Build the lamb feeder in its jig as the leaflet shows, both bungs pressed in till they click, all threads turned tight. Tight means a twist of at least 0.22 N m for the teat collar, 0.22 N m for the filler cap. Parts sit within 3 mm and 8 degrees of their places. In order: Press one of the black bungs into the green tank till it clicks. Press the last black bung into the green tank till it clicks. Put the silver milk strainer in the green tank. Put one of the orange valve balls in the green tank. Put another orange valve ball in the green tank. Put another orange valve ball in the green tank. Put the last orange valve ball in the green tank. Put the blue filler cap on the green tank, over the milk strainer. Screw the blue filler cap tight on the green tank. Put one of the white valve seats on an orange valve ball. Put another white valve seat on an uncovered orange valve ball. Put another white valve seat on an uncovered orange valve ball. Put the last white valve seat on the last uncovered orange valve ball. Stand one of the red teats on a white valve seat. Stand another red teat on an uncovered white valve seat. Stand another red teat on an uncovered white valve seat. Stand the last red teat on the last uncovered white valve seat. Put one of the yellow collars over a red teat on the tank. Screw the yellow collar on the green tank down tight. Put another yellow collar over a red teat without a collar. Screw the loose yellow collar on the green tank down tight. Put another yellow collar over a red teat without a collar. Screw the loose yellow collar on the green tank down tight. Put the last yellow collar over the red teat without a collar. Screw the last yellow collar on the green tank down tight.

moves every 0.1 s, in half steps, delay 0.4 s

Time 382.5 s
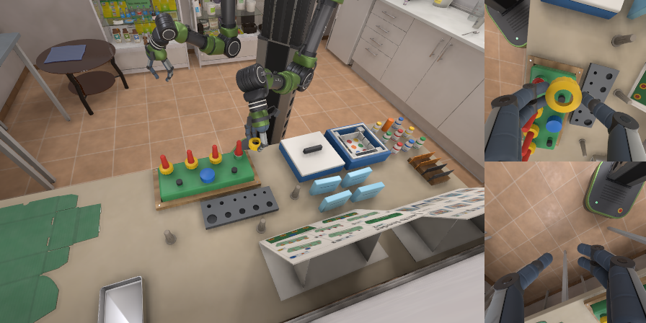C551 R412650501500600500599500485037t500472646i512527647m488526647e490631548 L517650399500600499545499410044t500530645i512469647m488469647e565627472

L492522510
L501518504
L502512502
hold
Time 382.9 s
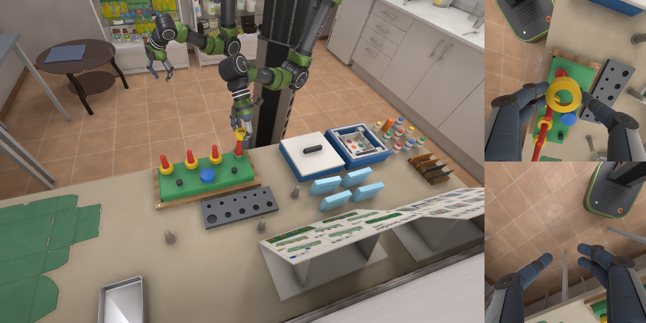C551 R412650501500600500599500485037t500472646i512527647m488526647e490631548 L506650408500600499550499413044t500530645i512469647m488469647e561626473

hold
hold
hold
hold
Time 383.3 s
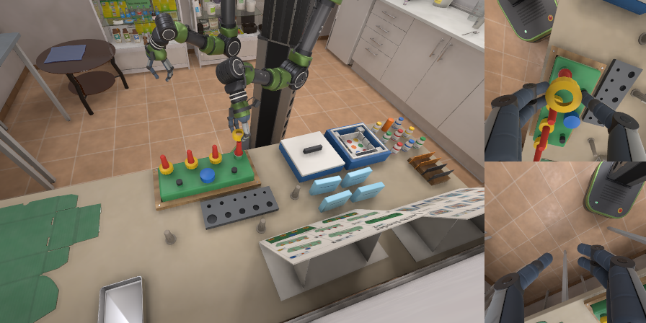C551 R412650501500600500599500485037t500472646i512527647m488526647e490631548 L505653409500600500550500413044t500530645i512469647m488469647e562626473

hold
L504500501
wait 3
L504522499
L504548499
L504572499
L504578501
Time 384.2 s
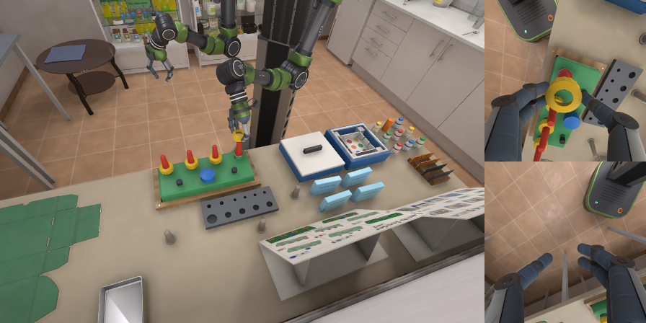C551 R412650501500600500599500485037t500472646i512527647m488526647e490631548 L505653409500600500550500413044t500530645i512469647m488469647e562626473

L502576502
L502568502
L502558502
L502548502
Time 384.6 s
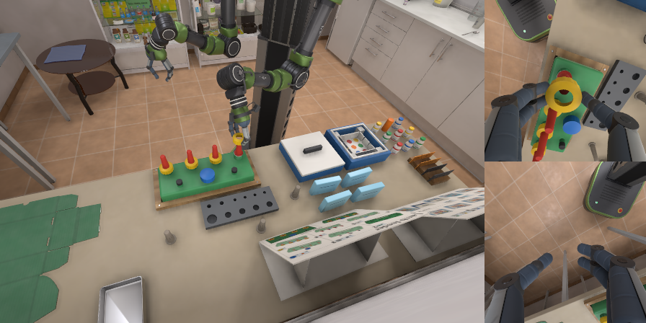C551 R412650501500600500599500485037t500472646i512527647m488526647e490631548 L506661408500600500550500413044t500530645i512469647m488469647e564627475

L502536502
L502526502t500486497i500514496
L502516502
hold
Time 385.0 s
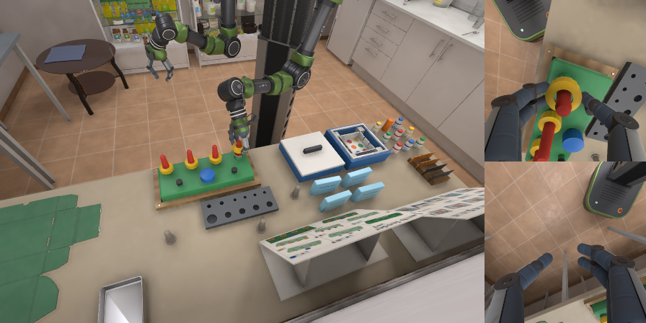C551 R412650501500600500599500485037t500472646i512527647m488526647e490631548 L506672408500600500550500413044t500530645i512469647m488469647e565628476

hold
hold
hold
L504498499500540500500
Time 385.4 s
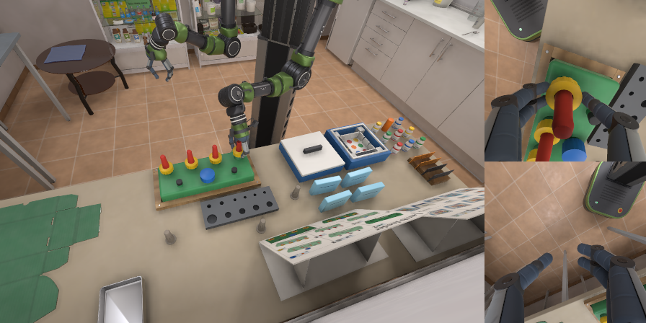C551 R412650501500600500599500485037t500472646i512527647m488526647e490631548 L506677408500600500550500414044t500530645i512469646m488469646e566628476

L504500501500580500500
L502500502500614500500
L504500501498626500500t500487497i500513497
L504498501498630500500
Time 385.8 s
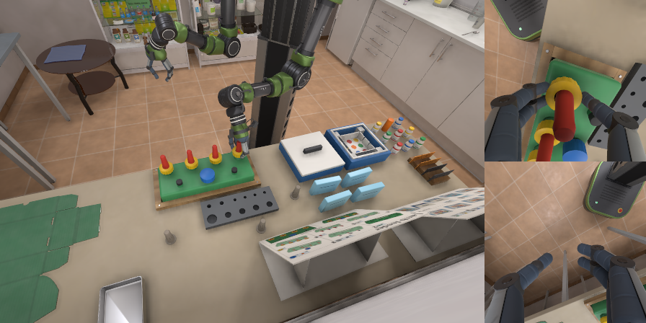C551 R412650501500600500599500485037t500472646i512527647m488526647e490631548 L505677408500600500550500413044t500530645i512469646m488469646e566628476

L504498501498624502500t500490498i500509498m500509498
L504498501498592502500t500496500i500503500m500503500
L504498501498554502500t500501500i500499500m500499500
L504498499t500501500i500497500m500497500
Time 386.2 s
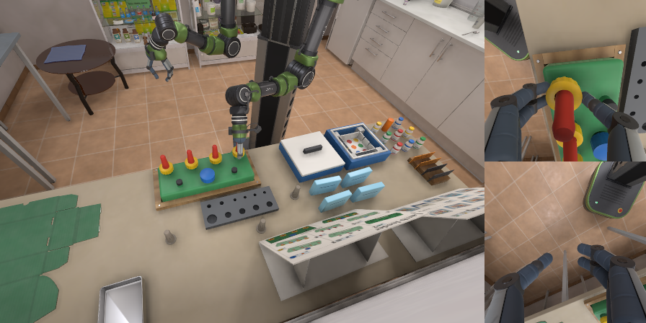C551 R412650501500600500599500485037t500472646i512527647m488526647e490631548 L505677408500600501491501400044t500530645i512469646m488469646e574630481

L504500499500500500500t500502500i500496500m500496500
L504500499500456500500t500502500
L504500501500410500500i500499500
L502498502500376500500
